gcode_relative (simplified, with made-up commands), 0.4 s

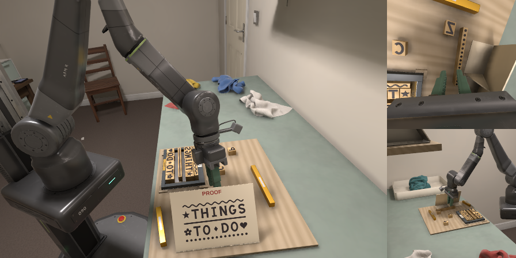R 535 100 73, 20 -21 -96, 67 -68 29, 22. Base. Camera 681 -294 519, -38 76 -53, 92 39 -9

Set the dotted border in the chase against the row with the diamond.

G91 G1 X27.1 Y-3.4 Z-8.5 A-1.4 B-1.8 C-10.8 S21.5
